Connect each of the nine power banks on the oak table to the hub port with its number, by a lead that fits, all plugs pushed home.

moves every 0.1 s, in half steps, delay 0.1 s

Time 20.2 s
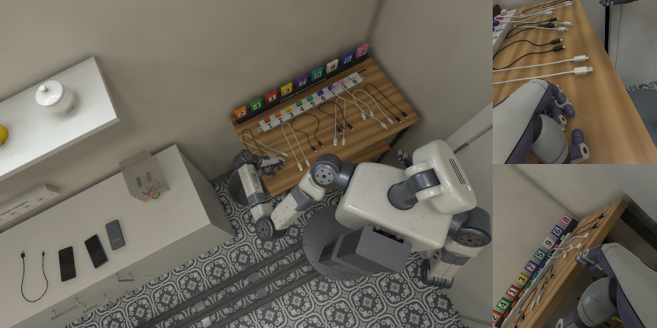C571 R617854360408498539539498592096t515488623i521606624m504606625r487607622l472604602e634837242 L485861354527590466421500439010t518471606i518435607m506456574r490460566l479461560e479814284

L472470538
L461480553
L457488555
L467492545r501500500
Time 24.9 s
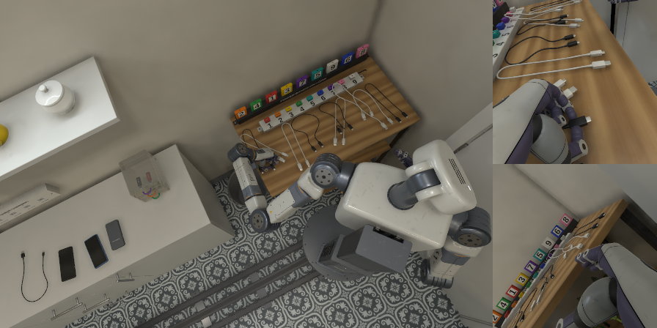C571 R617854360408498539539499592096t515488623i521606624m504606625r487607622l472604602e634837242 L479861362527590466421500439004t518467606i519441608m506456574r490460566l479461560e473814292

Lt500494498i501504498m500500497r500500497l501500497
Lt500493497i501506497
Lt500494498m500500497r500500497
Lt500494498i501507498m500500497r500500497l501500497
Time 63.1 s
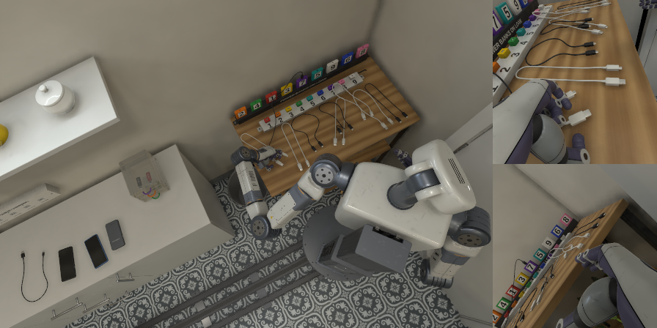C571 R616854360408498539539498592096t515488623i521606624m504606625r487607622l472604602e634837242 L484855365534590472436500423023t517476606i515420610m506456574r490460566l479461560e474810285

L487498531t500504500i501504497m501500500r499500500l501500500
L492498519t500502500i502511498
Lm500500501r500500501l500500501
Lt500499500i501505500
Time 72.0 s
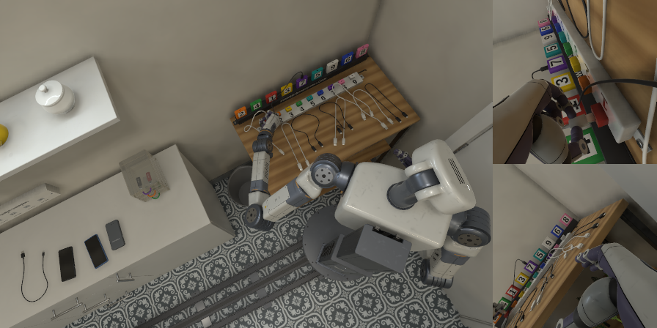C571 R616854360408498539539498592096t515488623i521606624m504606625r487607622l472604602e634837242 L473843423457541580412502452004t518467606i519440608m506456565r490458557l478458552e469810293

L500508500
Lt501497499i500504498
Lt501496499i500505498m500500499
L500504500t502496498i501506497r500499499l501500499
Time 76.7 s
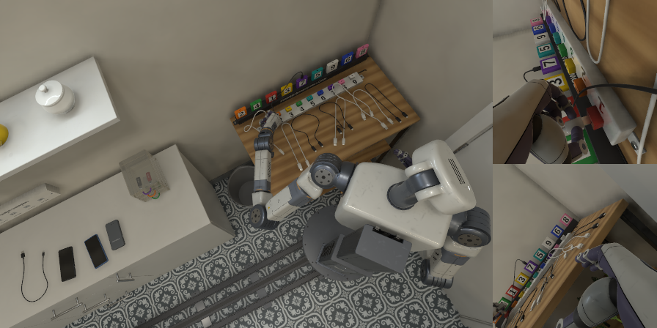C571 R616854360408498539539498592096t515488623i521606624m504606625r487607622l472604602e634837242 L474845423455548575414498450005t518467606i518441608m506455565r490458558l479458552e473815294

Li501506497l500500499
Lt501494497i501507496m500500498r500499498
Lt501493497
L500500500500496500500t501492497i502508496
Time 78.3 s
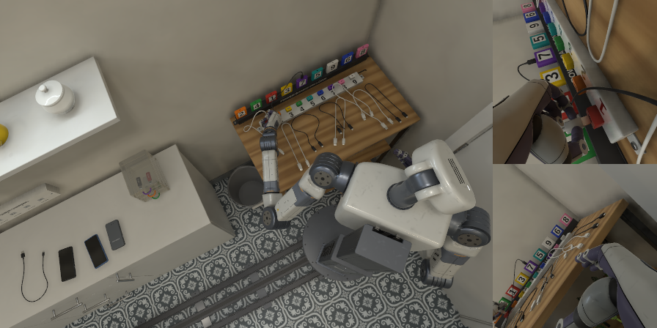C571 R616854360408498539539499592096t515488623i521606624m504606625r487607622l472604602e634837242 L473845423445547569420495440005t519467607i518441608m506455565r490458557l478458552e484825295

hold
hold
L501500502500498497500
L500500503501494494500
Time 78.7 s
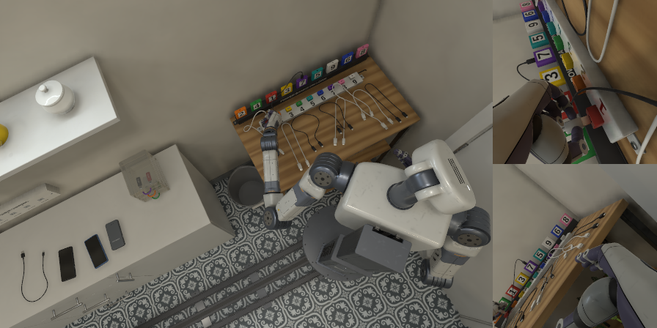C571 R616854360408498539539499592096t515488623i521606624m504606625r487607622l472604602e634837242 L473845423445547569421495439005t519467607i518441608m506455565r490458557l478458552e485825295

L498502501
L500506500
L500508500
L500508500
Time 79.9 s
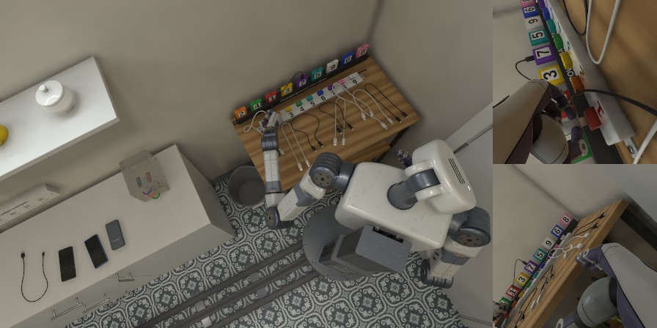C571 R616854360408498539539499592096t515488623i521606624m504606625r487607622l472604602e634837242 L473846423444548567422497437005t518467607i518441608m506455563r490457556l478458551e487827296

Lt501495498i501505497
Lt500497499i500503498
Lm500500501r500500501l501500501
hold
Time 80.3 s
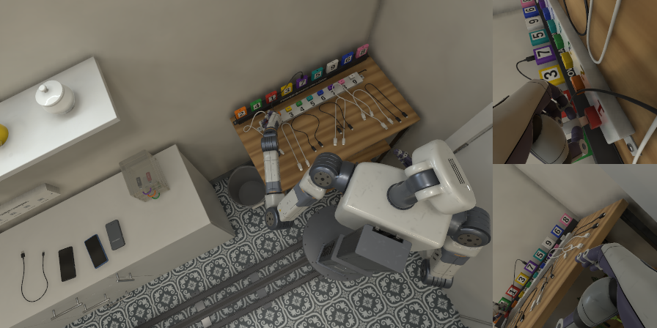C571 R616854360408498539539499592096t515488623i521606624m504606625r487607622l472604602e634837242 L473846422444548567422497437005t519467607i518441608m506455563r490457556l478458551e487827295

Lm500500502
L500500500500500503500
L503500500498502504500
L503502500497502505500
L501504502498502504500
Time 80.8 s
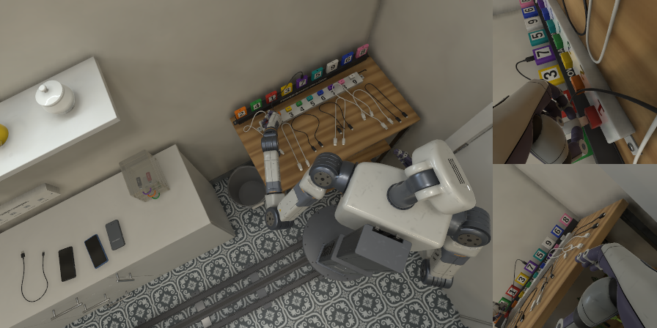C571 R616854360408498539539498592096t515488623i521606624m504606625r487607622l472604602e634837242 L473846422444548567422496437005t518467607i518441608m506455565r490457557l478458552e487827295

L500506500
L500508500
hold
Lt501497498i501504498r500501501l501501501
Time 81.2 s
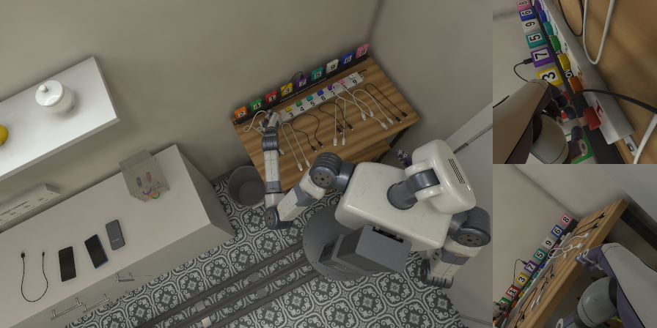C571 R616854360408498539539499592096t515488623i521606624m504606625r487607622l472604602e634837242 L474846422443547568421494438005t518467607i518440608m506455565r490457557l478458552e486826295

Lt501496498i501505498
Li501504498m500500499
L500502500t501497499
Lt501496499i501505498m500501500
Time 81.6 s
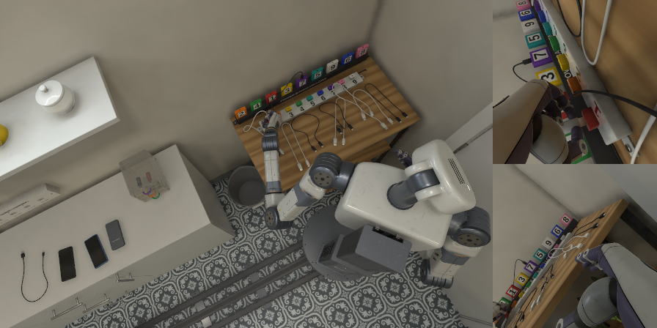C571 R616854360408498539539499592096t515488623i521606624m504606625r487607622l472604602e634837242 L474847422443547567421494438005t518467606i518440608m506455565r490458558l479459552e487827295

Lt501493497i501507496r500499499l500499500
Lt501490495i502510494l500499499
L499506498t501488494i502512493m500499499
L499510498t502486493i503513492r500499499
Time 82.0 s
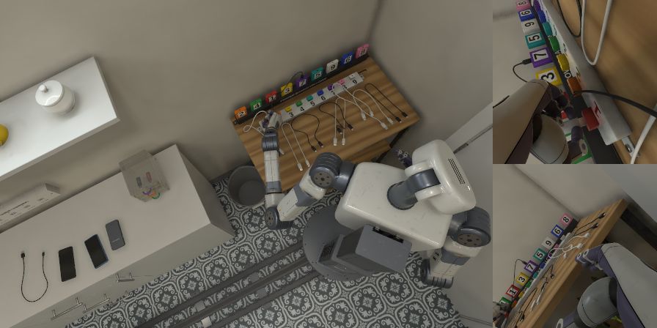C571 R616854360408498539539498592096t515488623i521606624m504606625r487607622l472604602e634837242 L474847422443547567421494438004t518467606i518441608m506456565r490457558l478459552e487827295

L497514500t502485492i503514491m500499498
L497516500t502483491i503516490r500500499l500500499
L496516498
L494516499
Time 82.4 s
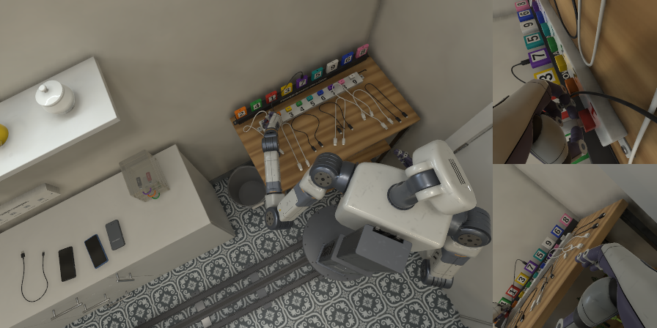C571 R617854360408498539539498592096t515488623i521606624m504606625r487607622l472604602e634837242 L474849422443547568421494438004t518467607i520441607m506455563r490457557l478459551e486826295

L494516499
L494520499
hold
hold
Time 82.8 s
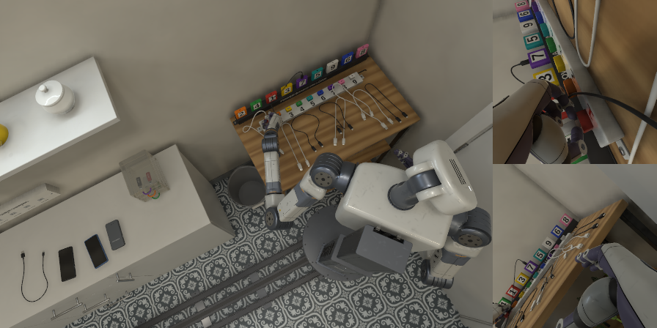C571 R617854360408498539539498592096t515488623i521606624m504606625r487607622l472604602e634837242 L474849422443547568421494438005t517467607i519441607m506455563r490457556l478459551e486826295

L494514499t503485491i501512494
L497510500t501494497i500505498
L498504501t501501500i501499500
L498498501t501503500i501497500
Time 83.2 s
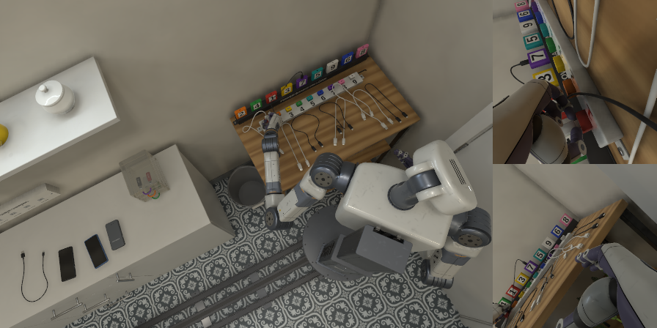C571 R617854360408498539539498592096t515488623i521606624m504606625r487607622l472604602e634837242 L474849422444547568421494439005t517467607i518441607m506455563r490457556l478459551e486826295

L497488503502508499500t500505500i500495500e477482498
L497478503503514497500i500496500e448460493
L496472501506518498500m500501502r500501502l500501501e430440493
L497472500507518496500i499498501m500501506l500501503e424430495
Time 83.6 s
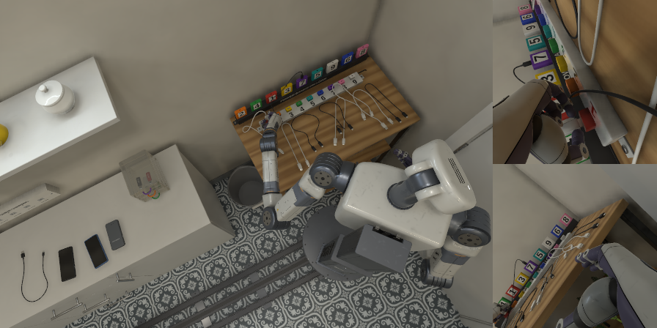C571 R616854360408498539539499592096t515488623i521606624m504606625r487607622l472604602e634837242 L473848422446547569420495441010t517471607i519438606m506455563r490457556l478459551e482823295

L497472500506520495500m500502507r500502506l501502506e428428497
L496476501505518496500t501499499m500501507r500501504
L497484503t500499499m500500506l501500503
Lr500500502l500500502
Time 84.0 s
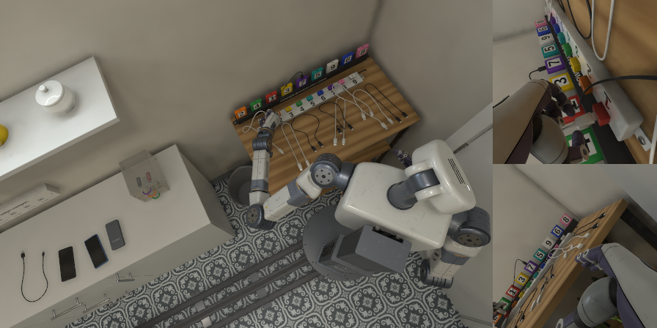C571 R616854360408498539539498592096t515488623i521606624m504606625r487607622l472604602e634837242 L473843423456546577413499451012t517472607i518435607m506457569r490459560l478460555e468810294

Lr500500502l500500502
Lm500500501l500501502
L500500500r500500502l500500502
Lt500495500i500504500r500501503l501500501
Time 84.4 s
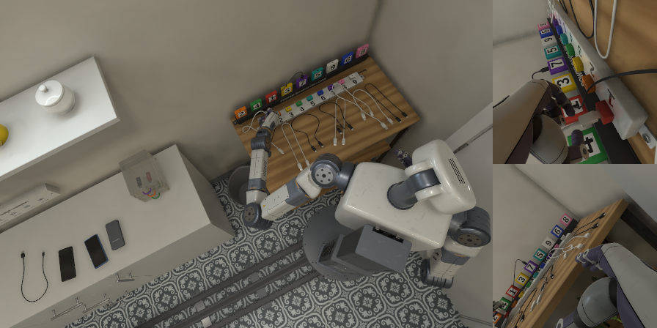C571 R616854360408498539539499592096t515488623i521606624m504606625r487607622l472604602e634837242 L473841423459545579411500454011t517472606i518435607m506456574r490459564l478461558e467808294

hold
Li500505500
Li500505500
Lt500499500
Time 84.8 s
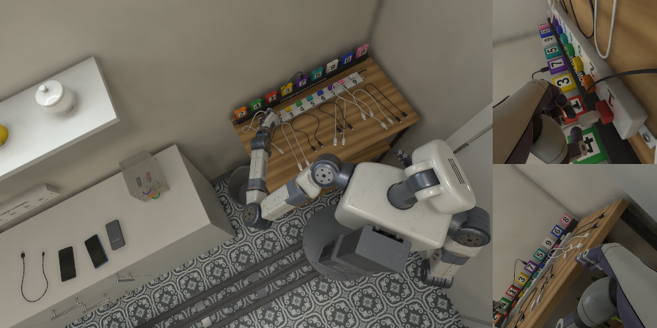C571 R616854360408498539539499592096t515488623i521606624m504606625r487607622l472604602e634837242 L473841423459545579411500454004t517467606i518439608m506457574r490460566l479461559e467808294

Lt500502500i500505500
L498502501t500504500i500505500
L497506500
L497510500i501505500
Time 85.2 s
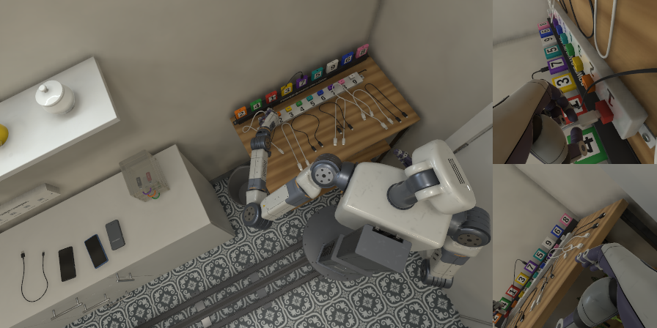C571 R616854360408498539539499592096t515488623i521606624m504606625r487607622l472604602e634837242 L473841423459545579411500454003t517469606i519445608m506457574r490460566l479461559e466808294

L497514497t501497499i501502499r500500499
L496518498t501490496i501507495m500500498r500499498l500500498
L496524498t502483493i503513491m500500497r500500497l500500497
L494526499t502482491i503515490m500500497r500500497e498498501
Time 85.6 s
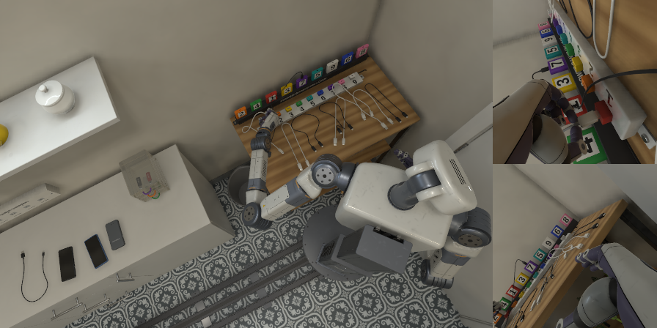C571 R617854360408498539539498592096t515488623i521606624m504606625r487607622l472604602e634837242 L473842423459545579411500454000t518465605i519448606m506457573r490460565l479461558e466807295

L495530497i503515491m500500497r500500497l501500497e504506499
L493528498t502484491i503516490m500500497r500500497e512512498
L492532496m500500497r500500497l501499498e516518497
L490534498t503484490i504517489m500500497r500500497l500499498e512514498
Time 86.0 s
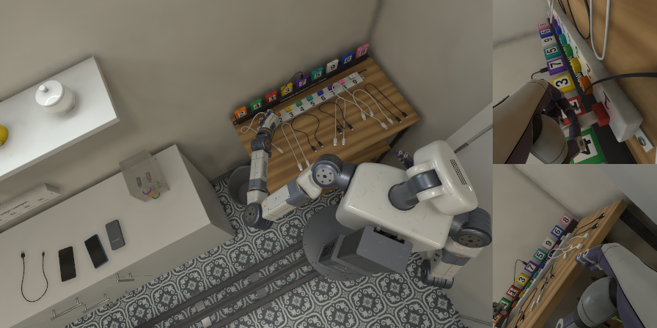C571 R617854360408498539539498592096t515488623i521606624m504606625r487607622l472604602e634837242 L473843423459544580411500454000t517462605i519447607m507456569r490460561l479461555e467808295

Lm500500497l500500498e506510498
Li504518489m500500497r500499497l500500498
hold
Lm500499497l500499499
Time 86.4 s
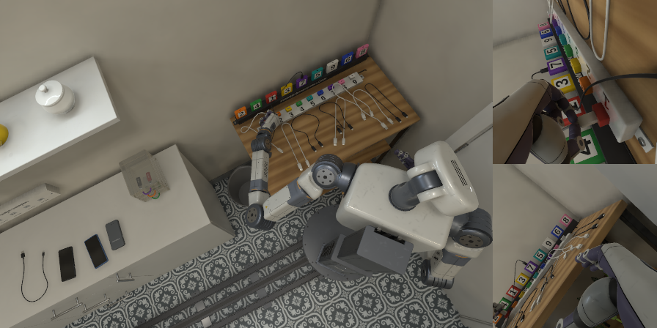C571 R617854360408497539539498592096t515488623i521606624m504606625r487607622l472604602e634837242 L473843423459544580411501454000t517462605i519447607m507456565r491460558l479460553e468810294

L489532499t503484490m500500498
L492526499t502489494i502511493m500500501r499500501l500500501
L494518499t501500499i500499499m500501505r500500505l501502503
L496510501t500508502i498490501m500502508r500501505l500501505
L498502501t500510503i498488501m500501508l500501504
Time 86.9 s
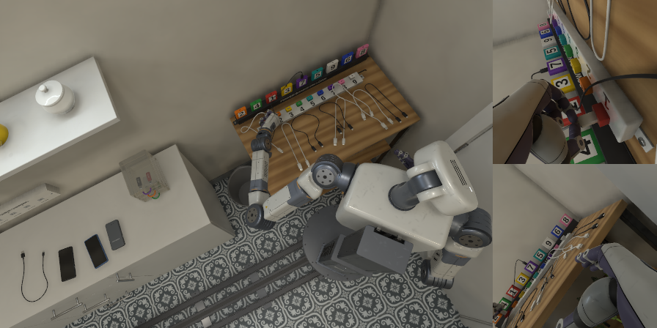C571 R617854360408498539539498592096t515488623i521606624m504606625r487607622l472604602e634837242 L473843423459544580411500454000t517462605i519446607m507456565r490459559l479460553e469810294

L501500502t500511504i498488502m500501504r500500502
L504496499500502500500t500505501i498491502m500500502r500500502l500500502
L508490488t500500499i500499501m500499502
L513482474i500502500r500500502l500500502
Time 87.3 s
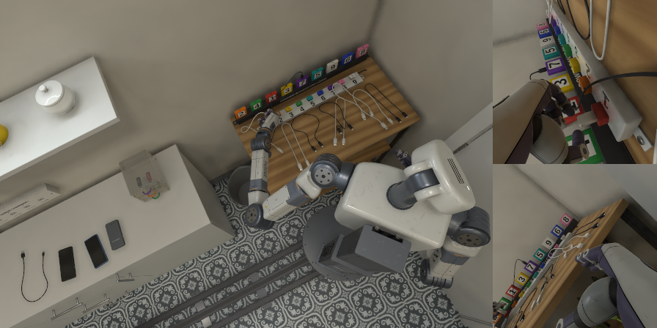C571 R616854360408498539539499592096t515488623i521606624m504606625r487607622l472604602e634837242 L473843423459546579411500454012t517472608i517433608m507458572r491460563l478461557e469810294

L520476461r500500502
L525472454
L523474458e527498457
L517480468e532508466
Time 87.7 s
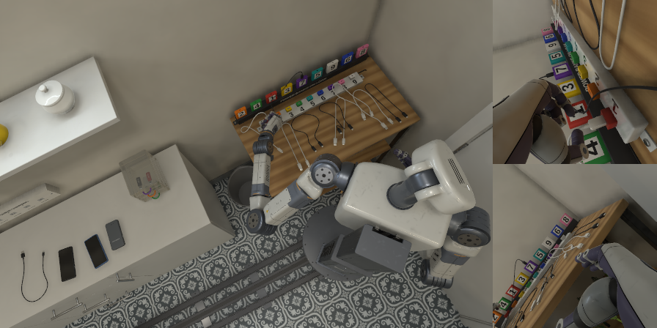C571 R616854360408498539539499592096t515488623i521606624m504606625r487607622l472604602e634837242 L477838416459546579411500454010t517471607i517435608m507457574r491460565l478461559e471809287

L509490482
hold
hold
hold
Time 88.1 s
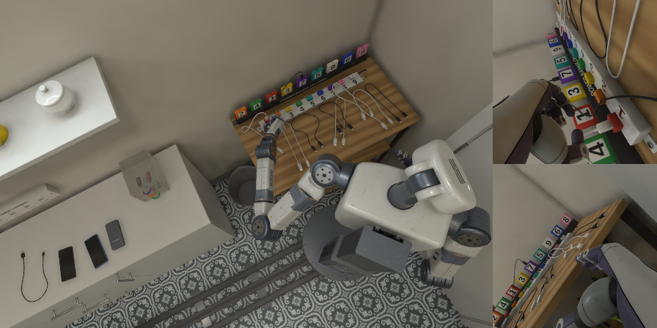C571 R616854360408498539539498592096t515488623i521606624m504606625r487607622l472604602e634837242 L479836412459546579411500455010t517471607i517435608m507457574r491460566l478461559e475809283

hold
hold
Le530532502
Le562562506
L500500500e583578513
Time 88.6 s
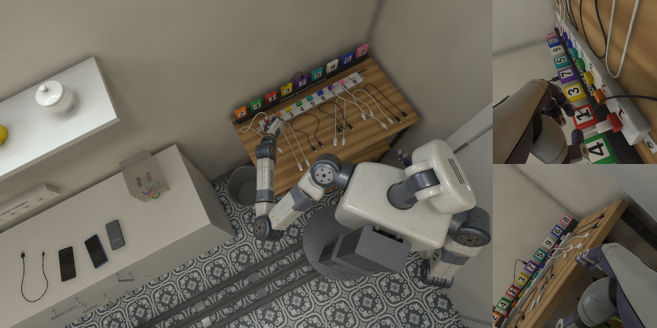C571 R616854360408498539539498592096t515488623i521606624m504606625r487607622l472604602e634837242 L479836412460546579411500455010t517471607i517435608m507457574r491460566l478461559e477811283

Le585574521
Le588572529
Le590568538
Le588560544
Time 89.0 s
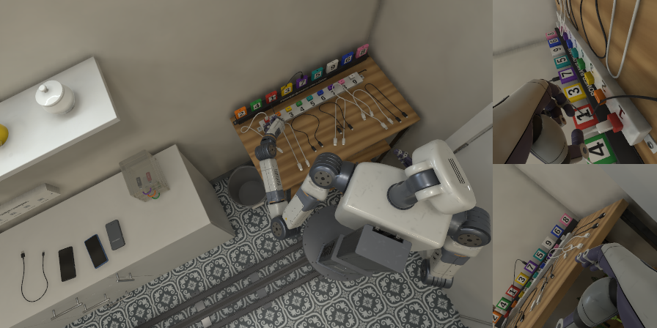C571 R616854360408498539539499592096t515488623i521606624m504606625r487607622l472604602e634837242 L479836412460545579411500455010t517471607i517435608m507457574r491460566l478461559e493826286

Le586554551
Le586548559
Le578540558
hold
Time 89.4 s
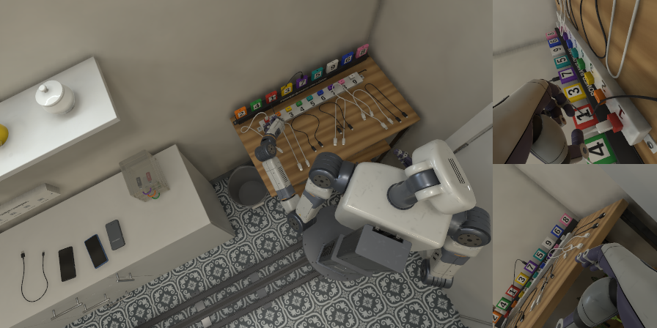C571 R616854360408498539539499592096t515488623i521606624m504606625r487607622l472604602e634837242 L479836412460545580411500455010t517471607i517435608m507457574r491460566l478461559e510837296

hold
hold
hold
hold
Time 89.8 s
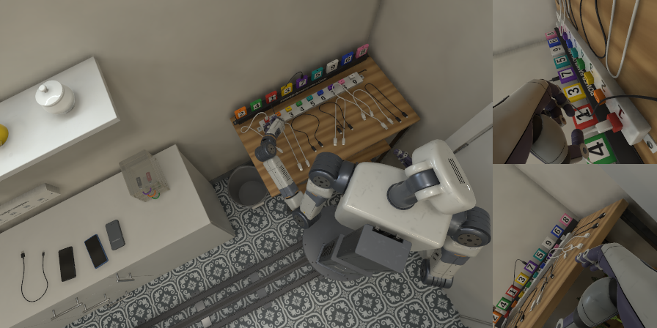C571 R616854360408498539539498592096t515488623i521606624m504606625r487607622l472604602e634837242 L479836412460545579411500455010t517471607i517435608m507457574r491460566l478461559e516839300

L509488485489504499500e485496497
L516474466476510499500e460490492
L521464450463516499500
L518468446455518498500
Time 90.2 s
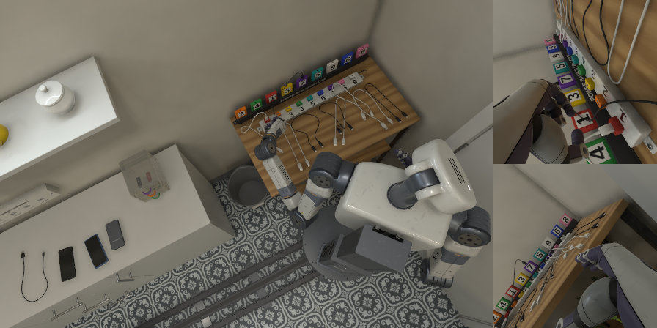C571 R616854360408498539539499592096t515488623i521606624m504606625r487607622l472604602e634837242 L481833408463553576409496459010t517471607i517435608m507457574r491460566l478461559e513839300

L509482457446522497500
L498498468441524497500
L485512479438526497500
L480518482438526497500e380434552
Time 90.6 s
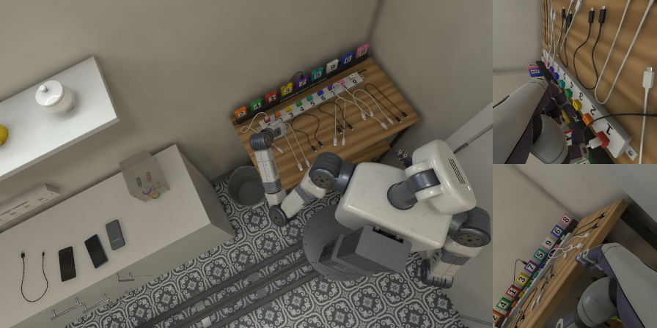C571 R616854360408498539539498592096t515488623i521606624m504606625r487607622l472604602e634837242 L483831399474578557404485476010t517471607i517435608m507457574r491460566l478461559e491831302

L479520484438526497500e372408542
L480522485438526497500e368382541
L483522485438526497500e391384553
L483524485438526497500e416394568
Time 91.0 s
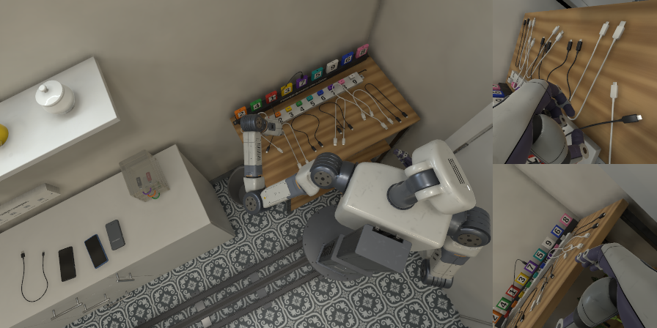C571 R616854360408498539539498592096t515488623i521606624m504606625r487607622l472604602e634837242 L479836394483596523402482501010t517471607i517435608m507457574r491460566l478461559e466814310

L486530489439526495500e436406580
L485540491441526497500e456422588
L491554495443524497500e468426601
L493566498446522497500e482430610
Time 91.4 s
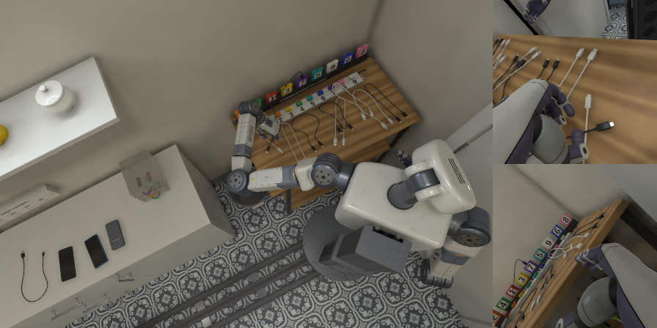C571 R616854360408498539539499592096t515488623i521606624m504606625r487607622l472604602e634837242 L477843390486598484404490525010t517471607i517435608m507457574r491460566l478461559e453795326

L497568500456518497500e497450603
L497556503469514500500e509474583
L498534501484508500500e509490549
L499514498494502499500
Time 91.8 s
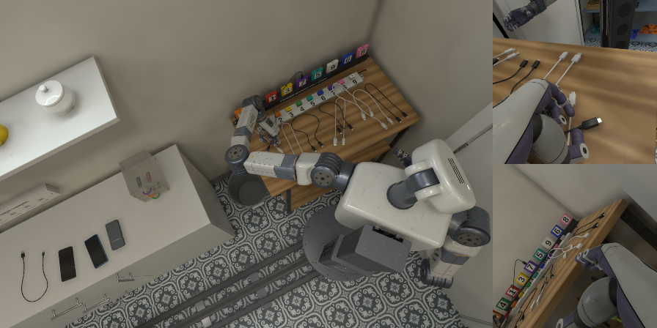C571 R616854360408498539539499592096t515488623i521606624m504606625r487607622l472604602e634837242 L476855390483590460407499537010t517471607i517435608m507457574r491460566l478461559e451785346

hold
hold
hold
Le497488503
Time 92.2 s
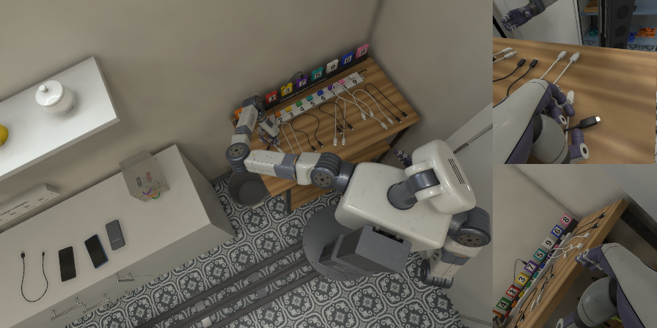C571 R616854360408498539539498592096t515488623i521606624m504606625r487607622l472604602e634837242 L475855389484590459407500537010t517471607i517435608m507457574r491460566l478461559e452785348

Le494470512
Le494456521
Le495450522
hold
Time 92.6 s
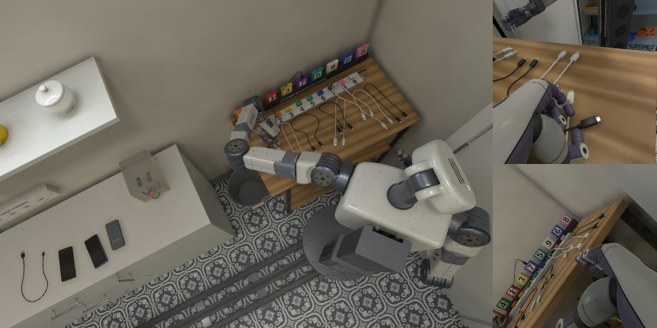C571 R616854360408498539539498592096t515488623i521606624m504606625r487607622l472604602e634837242 L476855389484590459407500537010t517471607i517435608m507457574r491460566l478461559e451780350

hold
hold
L496512485
L493524472
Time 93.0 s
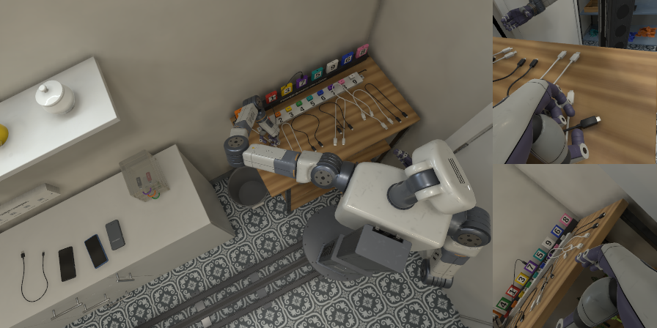C571 R616854360408498539539499592096t515488623i521606624m504606625r487607622l472604602e634837242 L476855389484590459407500537010t517471607i517435608m507457574r491460566l478461559e451776352

L493532472e497508487
L497530487
L499520498
hold
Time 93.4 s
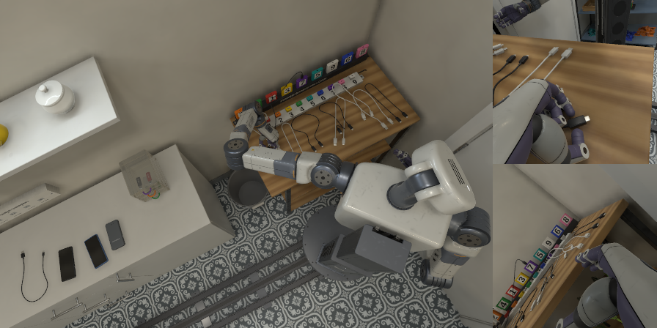C571 R616854360408498539539498592096t515488623i521606624m504606625r487607622l472604602e634837242 L474861385484590459407500538010t518471606i518435607m507457574r491460566l478461559e450778350

L500508500t499499500i500502500
Lt499495498i501505498m500500497r499499498l501499498
Lt499491497i501509497r500500497
Lm500500497l501499497
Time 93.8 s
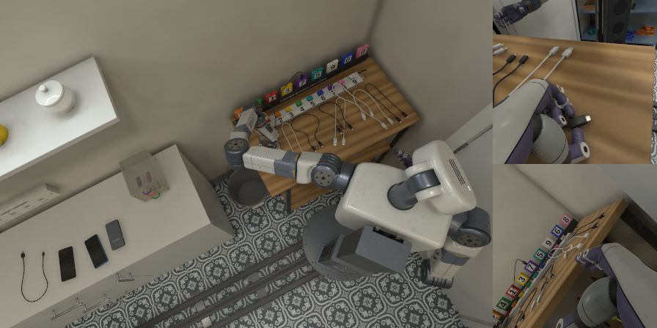C571 R617854360408498539539498592096t515488623i521606624m504606625r487607622l472604602e634837242 L475861385484590459407500538008t519470605i518437606m507457574r490460565l478461559e450778350

Li501505499m500500497r500500497
Lm500500497r500500497l500500498
Lt500495499m500500497l500500498
L500490500501500502500t500494499i501505499m500500497r500500497l500500498
